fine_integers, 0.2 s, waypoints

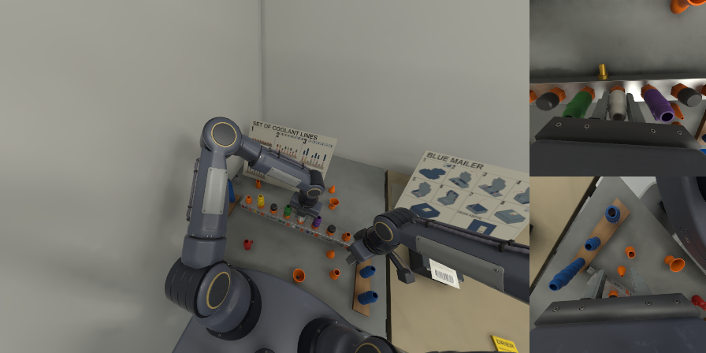R 322 -165 153, 0 0 -100, -72 69 0, 45. L 432 34 78, 0 0 -100, -12 -99 0, 30. Base. Camera 45 31 742, 60 26 -75, 40 -92 0
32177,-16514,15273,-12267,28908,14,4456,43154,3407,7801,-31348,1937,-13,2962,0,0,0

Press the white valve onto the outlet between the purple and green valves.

32160,-16507,15235,-12267,28910,10,4456,43138,3363,7648,-31356,1933,1,4462,13,8,5
